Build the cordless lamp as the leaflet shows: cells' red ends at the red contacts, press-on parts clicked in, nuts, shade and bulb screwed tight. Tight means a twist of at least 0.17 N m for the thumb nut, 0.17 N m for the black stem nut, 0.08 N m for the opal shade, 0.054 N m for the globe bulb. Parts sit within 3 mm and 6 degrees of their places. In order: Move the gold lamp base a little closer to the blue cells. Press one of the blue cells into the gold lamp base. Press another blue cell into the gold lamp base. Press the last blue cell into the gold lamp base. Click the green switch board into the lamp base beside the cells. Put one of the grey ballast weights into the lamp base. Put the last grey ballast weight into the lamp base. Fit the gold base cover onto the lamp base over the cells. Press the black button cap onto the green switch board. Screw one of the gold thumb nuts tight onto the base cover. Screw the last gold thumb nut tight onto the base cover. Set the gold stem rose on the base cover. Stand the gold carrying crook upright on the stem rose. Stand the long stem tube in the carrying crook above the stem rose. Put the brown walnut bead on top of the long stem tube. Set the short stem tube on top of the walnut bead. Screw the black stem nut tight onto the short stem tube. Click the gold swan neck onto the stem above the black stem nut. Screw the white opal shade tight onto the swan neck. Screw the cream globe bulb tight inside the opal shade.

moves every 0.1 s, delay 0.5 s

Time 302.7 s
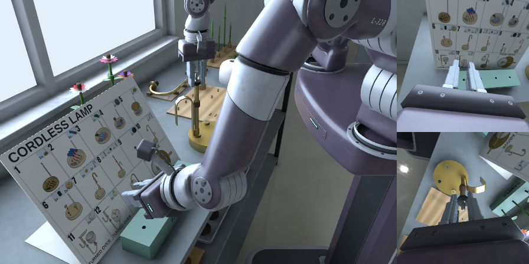C533 R498598469499600500404499471022e549493470 L467609364431555548557500582020e534515349

R504505502500504499500
R504505502500510499500
R504505502500516499500
R504505502500513499500
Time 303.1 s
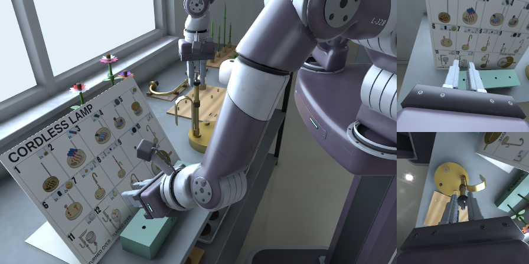C533 R498598469499600500402499480022e549493470 L467609364431555548557500582020e534515349

hold
hold
R505505502500503499510
hold
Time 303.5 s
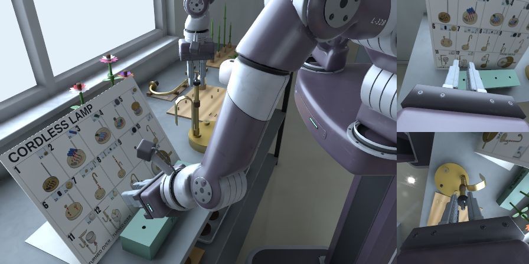C533 R498598469499600500401500488022e549493470 L466609364431555548557500582020e534515349

hold
hold
hold
hold
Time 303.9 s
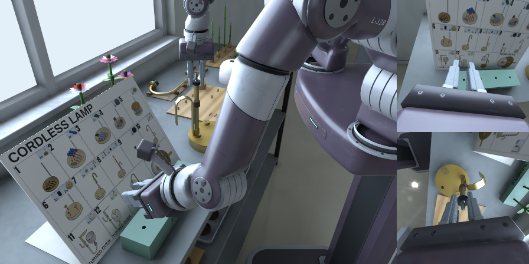C533 R498598469500600500400500495025e549493470 L467609364431555548557500582020e534515349

hold
R501490500 L501491507504494496500
R501480500500500501500 L501482515509487491500
R505471501500500506500 L503473523513481486500
R510465502500500511500 L503466528516476482500
